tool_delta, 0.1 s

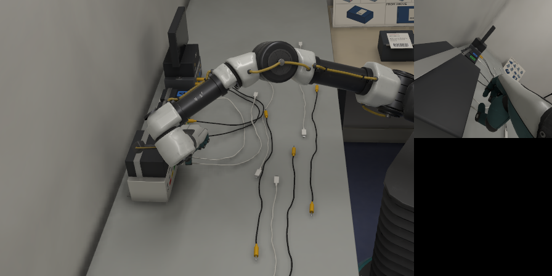R -114 888 1071, 10 95 30, 13 -32 94, 7, tips 18 31 106, 18 63 108, 6 43 74, -10 40 66, -21 39 60. Base. Camera 1815, -5 62 79, 100 8 0

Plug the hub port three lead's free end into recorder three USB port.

R500499500500500500501t500499500i500500500m500500500r500500500l500500500 B495498480
